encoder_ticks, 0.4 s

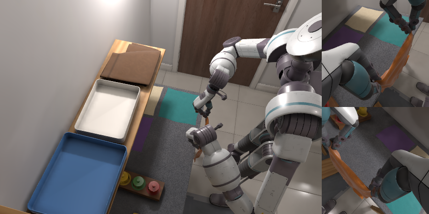R joints 41 41 -62 142 40 -97 63, 328 -31 211, -34 1 -94, 89 33 -32, 0, tips 19 50 153, 30 61 154, 6 60 154. L joints 6 40 -17 141 49 -96 18, 333 158 192, -34 0 -94, -78 55 29, 0, tips 21 -43 153, 30 -62 155, 6 -58 153. Torso joints 569. Base. Camera 420 898 1522, 10 -57 -82, -97 -23 4
2512,2519,1348,3666,2507,944,2763,0,19,50,153,30,61,154,6,60,154,2113,2504,1859,3648,2605,960,2249,0,21,-43,153,30,-62,155,6,-58,153,569,0,0,2048

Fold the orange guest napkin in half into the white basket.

2459,2536,1280,3667,2343,988,2786,0,25,80,140,28,40,145,7,50,149,2010,2501,1846,3662,2443,1055,2266,0,24,-72,141,28,-40,144,7,-50,149,568,0,0,2048
